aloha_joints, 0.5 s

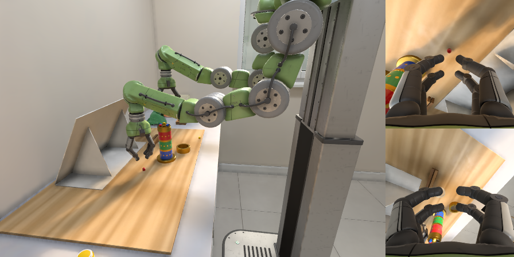R joints 10 2 79 35 68 -157 -150, 544 -278 1000, 0 0 -100, -88 -47 0, 22, tips 18 -19 130, 18 19 130, -18 19 130, -18 -19 131. L joints -16 13 47 42 134 129 1, 572 60 873, 0 0 -100, 85 53 0, 22, tips 18 19 146, 18 -19 146, -18 -19 146, -18 19 147. Torso joints 723. Base. Camera 239 777 1260, 15 -93 -34, -99 -16 -2
[-0.274, 0.226, 0.828, 0.741, 2.332, 2.247, 0.024, 0.17, 0.018, 0.019, 0.146, 0.018, -0.019, 0.146, -0.018, -0.019, 0.146, -0.018, 0.019, 0.147, 0.174, 0.043, 1.378, 0.605, 1.185, -2.737, -2.617, 0.18, 0.018, -0.019, 0.130, 0.018, 0.019, 0.130, -0.018, 0.019, 0.130, -0.018, -0.019, 0.131, 0.723, 0.000, 0.000, 0.000]

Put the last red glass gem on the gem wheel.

[-0.272, 0.247, 0.722, 0.746, 2.417, 2.122, 0.092, 0.11, 0.018, 0.014, 0.146, 0.018, -0.015, 0.146, -0.018, -0.015, 0.146, -0.018, 0.014, 0.147, 0.174, 0.048, 1.403, 0.580, 1.199, -2.753, -2.603, 0.18, 0.018, -0.019, 0.131, 0.018, 0.019, 0.130, -0.018, 0.019, 0.131, -0.018, -0.019, 0.131, 0.716, 0.000, 0.000, 0.000]
